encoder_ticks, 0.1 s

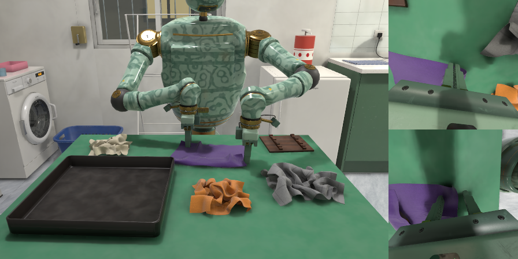R joints 57 19 -71 113 103 -135 41, 374 -45 13, 0 -1 -100, -100 -1 0, 46. L joints 78 34 -83 88 104 -100 -8, 528 170 18, -1 -3 -100, 100 -4 0, 3. Torso joints 283. Base. Camera 1461 57 479, -93 -7 -36, -7 100 -1
2691,2264,1239,3330,3221,507,2518,46,2939,2432,1102,3049,3237,910,1960,3,283,0,0,2048

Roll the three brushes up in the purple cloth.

2690,2264,1240,3328,3221,507,2516,46,2941,2428,1101,3048,3237,909,1964,7,283,0,0,2048
